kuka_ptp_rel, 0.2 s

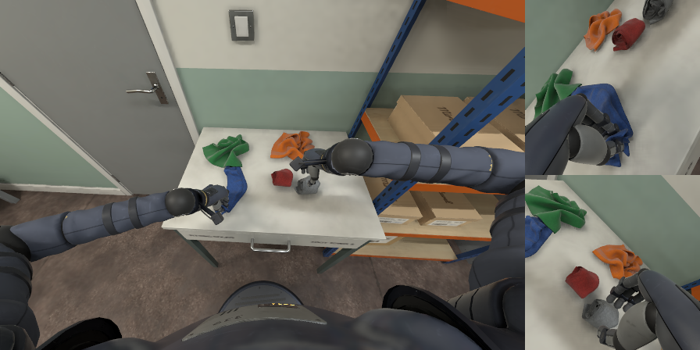R joints 80 59 -90 135 -135 78 -102, 453 -181 963, 0 0 -100, 100 5 0, 35, tips 15 22 124, 21 72 125, 4 71 125, -13 72 122, -27 74 109. L joints 54 51 -86 120 30 -52 49, 446 112 817, 2 -1 -100, -82 57 -2, 0, tips 15 -37 125, 22 -52 126, 3 -49 125, -12 -47 122, -28 -49 110. Torso joints 703. Base. Head -5 52. Camera 124 -7 1407, 61 -5 -79, -9 -100 0

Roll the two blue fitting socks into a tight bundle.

R: GRIP(34.8)
L: PTP_REL {A1 0.21, A2 -0.11, A3 -0.03, A4 -0.01, A5 0.27, A6 -0.32, A7 -0.12}
L: SET_index({index_x 0.4, index_y 1.1, index_z -0.3})
